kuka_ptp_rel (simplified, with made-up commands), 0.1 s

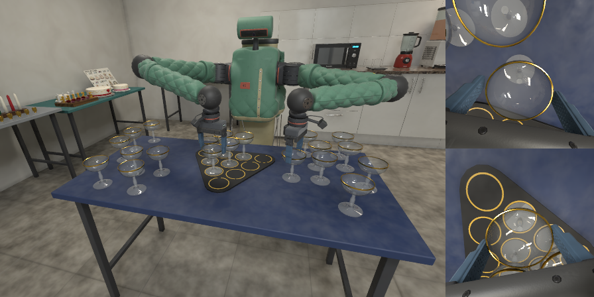R joints 102 30 -105 97 -81 79 -105, 802 -47 836, 0 0 -100, -17 -99 0, 90. L joints 88 53 -88 106 -92 91 -56, 767 273 827, 0 0 -100, 94 -34 0, 102. Torso joints 497. Base. Camera 1589 241 1220, -87 -27 -42, -28 96 -3

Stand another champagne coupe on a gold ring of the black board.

R: PTP_REL {A1 -0.04, A2 -0.03, A3 -0.01, A4 -0.06, A5 0.02, A6 0.02, A7 -0.03}
R: GRIP(102.5)
L: PTP_REL {A1 -0.10, A2 0.05, A3 0.06, A4 -0.06, A5 0.14, A6 -0.16, A7 -0.10}
L: GRIP(87.2)
